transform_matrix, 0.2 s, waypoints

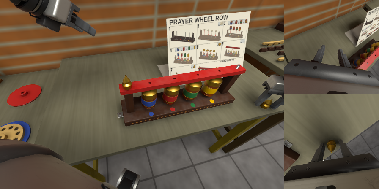R 570 -315 773, 0 0 -100, 11 -99 0, 46. L 413 338 1017, 70 -10 -71, -15 -99 -1, 42. Base. Head 22 49. Camera 112 30 1167, 61 25 -75, 38 -93 0
right matrix: 0.994 0.105 -0.002 0.570 0.105 -0.994 -0.004 -0.315 -0.002 0.004 -1.000 0.773; gripper: 0.046
left matrix: 0.696 -0.154 0.701 0.413 -0.113 -0.988 -0.105 0.338 0.709 -0.006 -0.705 1.017; gripper: 0.042
base: 0.000 0.000 0.000
head: 0.387 0.850

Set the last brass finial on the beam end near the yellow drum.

right gripper: 0.039
head: 0.390 0.849
